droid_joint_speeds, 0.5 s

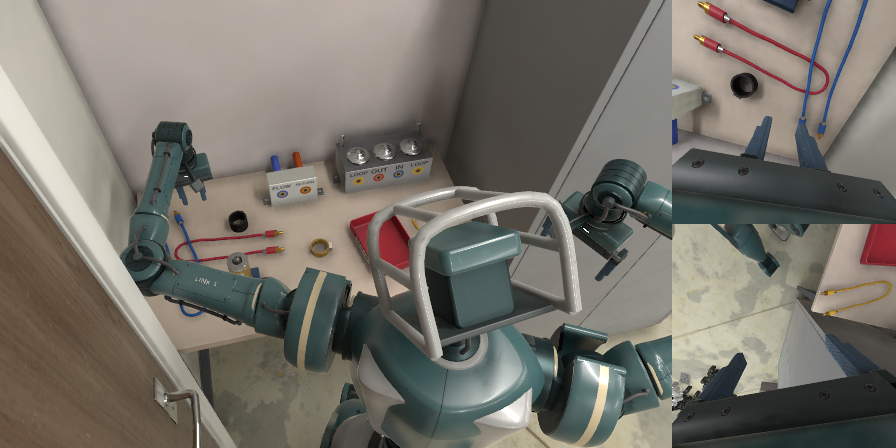R joints 146 53 -106 125 -52 98 -76, 302 -202 317, 9 -5 -99, 57 82 1, 110. L joints 117 92 -109 80 86 -96 23, 351 626 140, 3 3 -100, -58 82 0, 34. Torso joints 386. Base. Camera -319 84 1107, 57 16 -81, 27 -96 1

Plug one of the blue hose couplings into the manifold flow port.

[0.00, 0.00, 0.00, 0.00, 0.00, 0.00, 0.00, 0.00, -0.28, -0.14, -0.12, -0.80, 0.18, 0.36, -0.41, 0.69, 0.000, 0.000, 0.000, 0.000]
